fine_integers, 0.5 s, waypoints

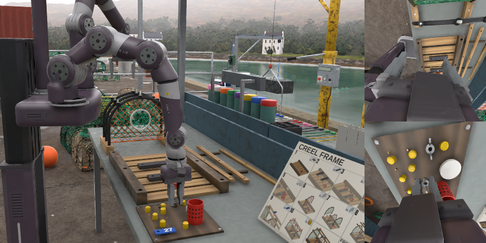R 413 -297 64, 0 -1 -100, 97 25 0, 21. L 231 404 419, 0 0 -100, 100 -4 0, 94. Base. Camera 258 -1454 591, 14 97 -21, 99 -14 2
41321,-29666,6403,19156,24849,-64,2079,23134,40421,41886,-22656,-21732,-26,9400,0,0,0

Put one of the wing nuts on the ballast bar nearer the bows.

40742,-15962,9428,11990,29094,-79,0,23173,40542,41839,-22669,-21743,-28,9400,-9,3,-1
